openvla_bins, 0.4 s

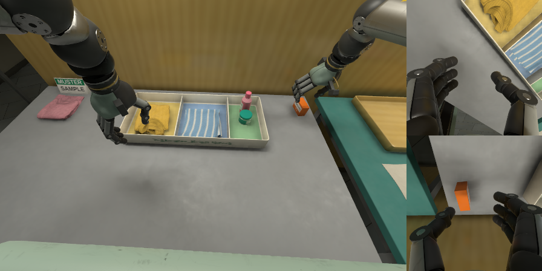R 417 -164 681, -2 42 91, -100 1 -3, 67, tips 0 -43 146, 23 40 147, 0 41 147, -23 41 147. L -197 -24 468, 1 54 84, 78 -53 33, 58, tips 0 39 145, 23 -36 147, 0 -37 147, -23 -36 147. Base. Head 3 52. Camera 561, 0 -61 -79

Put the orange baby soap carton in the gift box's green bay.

149 126 148 128 127 128 133 128 128 128 128 128 128 128 128 128 128 128 128 128 128 128 128 128 128 116 128 128 128 128 128 128 128 128 128 128 128 128 128 128 128 128 128
